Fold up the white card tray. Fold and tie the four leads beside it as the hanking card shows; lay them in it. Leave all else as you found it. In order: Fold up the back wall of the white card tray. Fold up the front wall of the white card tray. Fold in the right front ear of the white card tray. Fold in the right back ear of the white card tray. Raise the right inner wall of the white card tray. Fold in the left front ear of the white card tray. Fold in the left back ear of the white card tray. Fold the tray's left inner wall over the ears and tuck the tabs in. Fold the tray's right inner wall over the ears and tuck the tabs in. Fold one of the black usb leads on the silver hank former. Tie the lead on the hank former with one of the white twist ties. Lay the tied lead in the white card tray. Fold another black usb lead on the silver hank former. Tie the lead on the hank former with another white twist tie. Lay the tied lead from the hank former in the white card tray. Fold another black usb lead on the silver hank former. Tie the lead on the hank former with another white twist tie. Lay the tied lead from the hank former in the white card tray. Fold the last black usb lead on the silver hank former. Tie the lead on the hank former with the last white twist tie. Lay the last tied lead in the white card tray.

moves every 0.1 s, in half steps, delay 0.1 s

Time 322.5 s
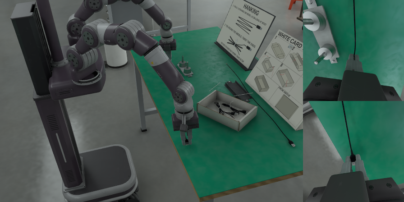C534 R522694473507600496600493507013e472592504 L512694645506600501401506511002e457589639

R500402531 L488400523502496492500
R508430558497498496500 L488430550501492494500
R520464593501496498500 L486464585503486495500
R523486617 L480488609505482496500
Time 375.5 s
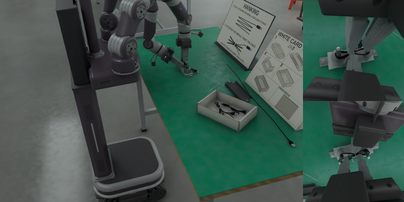C534 R534691635500600500478500598025e500584599 L530702635578562487488495401000e486597642

R500508500
R500516500
R500522500
R500520500
R498512499
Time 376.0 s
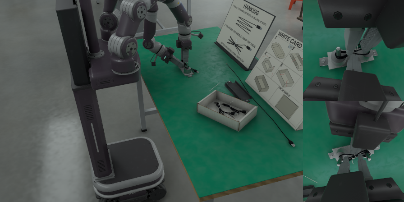C534 R534695635500600500478500598025e502587601 L531702635578562487488495401000e486597642

hold
hold
R498498499500500500475
hold
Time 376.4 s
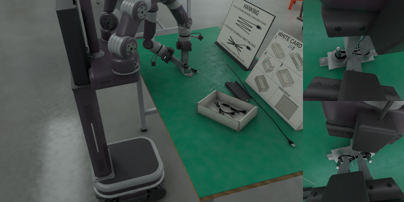C534 R534696635500600500478500598025e502587601 L530702635578562487488495401000e486597642

hold
hold
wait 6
L498498499498500499512
hold
